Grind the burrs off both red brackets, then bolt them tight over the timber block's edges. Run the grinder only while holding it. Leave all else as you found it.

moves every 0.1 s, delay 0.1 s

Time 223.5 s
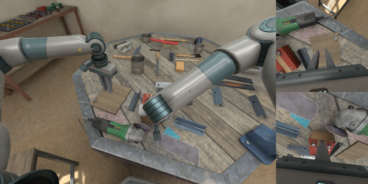C547 R516633335505587549401499512000e583534326 L451623365500600500408500538023e372552327 E511547

L453528501
L465532500500497501500
L476529500
L485520500
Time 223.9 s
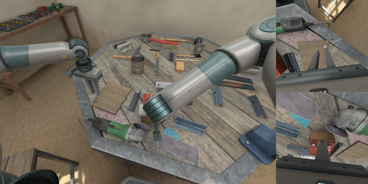C547 R516633335506587549401499512000e584534326 L435632365500600500405500532023e364555320 E511547

L493511500
hold
hold
hold
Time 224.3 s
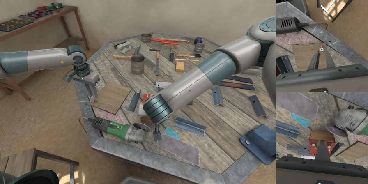C547 R516633335505587549401499512000e584534326 L432636366500600500405500532023e363557319 E511547

hold
L501505499
L501511499
L501519499
L501523499500499500500
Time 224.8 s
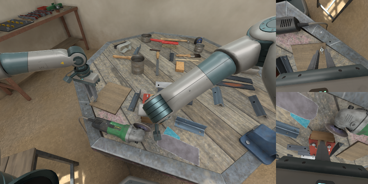C547 R516633335505587549401499512000e584534326 L432638365500600500405500532023e363558319 E511547

L501522499
L501518499
L501510500500500500500
hold
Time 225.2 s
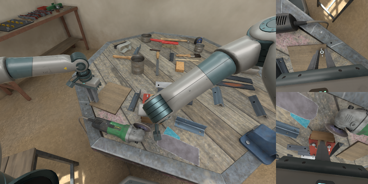C547 R516633335505587549401499512000e584534326 L432645365500600500405500531023e364561319 E511547

hold
hold
L501499499500500500476
hold
